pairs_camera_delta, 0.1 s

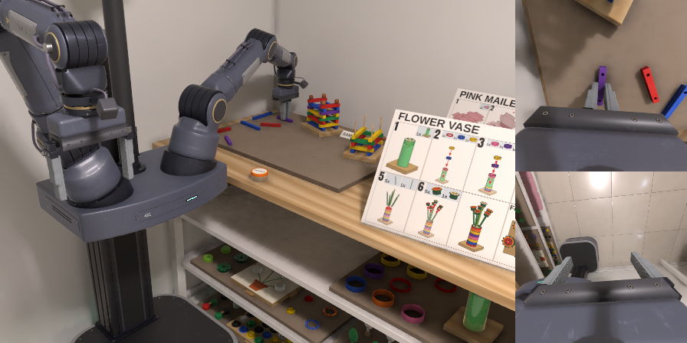R -270 16 818, -1 92 39, -71 27 -65, 110. L 110 -223 1983, -1 92 39, -71 27 -65, 11. Base. Camera 1426, 0 -92 -39

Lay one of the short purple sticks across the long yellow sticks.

R: position x=+0 y=+0 z=+0 rotation rx=+0.0 ry=+0.0 rz=-0.1 | L: position x=+1 y=-31 z=-15 rotation rx=+0.5 ry=-0.6 rz=-0.4 grip=-2
